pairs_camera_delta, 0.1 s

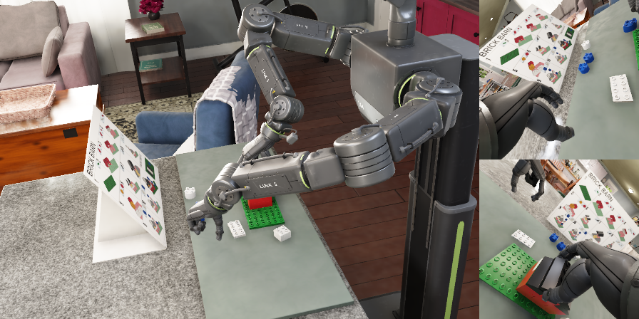R 48 42 1413, 10 86 50, -98 16 -9, 58, tips 12 5 105, 20 75 105, 5 76 105, -8 34 51, -18 33 46. L -74 176 1239, 9 86 50, 83 22 -52, 44, tips 13 -11 105, 20 -67 105, 5 -68 105, -8 -34 55, -18 -33 50. Base. Camera 853, -9 -86 -50

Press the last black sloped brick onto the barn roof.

R: position x=+1 y=+9 z=+5 grip=-15 thumb thumb_x=+2 thumb_y=+18 thumb_z=-2 index index_x=-1 index_y=-10 index_z=+0 middle middle_x=+0 middle_y=-9 middle_z=-1 ring ring_x=+0 ring_y=+0 ring_z=-2 little little_x=+0 little_y=+0 little_z=-1 | L: position x=+0 y=+0 z=+0 grip=+1 thumb thumb_x=+0 thumb_y=+0 thumb_z=+0 index index_x=+0 index_y=+0 index_z=+0 middle middle_x=+0 middle_y=-1 middle_z=+0 ring ring_x=+0 ring_y=+0 ring_z=+0 little little_x=+0 little_y=+0 little_z=+0 | base forward=+0 left=+0 turn_left=+0.0
